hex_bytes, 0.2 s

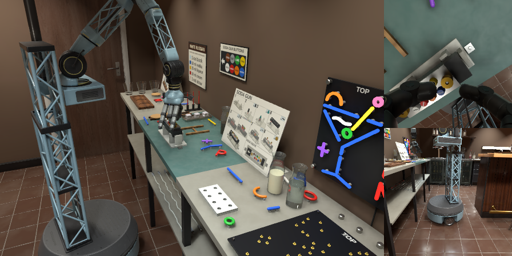R -90 526 1400, 0 100 1, -32 1 -95, 32, tips 0 -29 158, 30 123 159, 0 27 160, -30 125 157. Base. Camera 1554, 0 37 93, 100 0 0

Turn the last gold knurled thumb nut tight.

7FF80A621800800800A8E8007AC84180080A7F4800852846800800800800800800
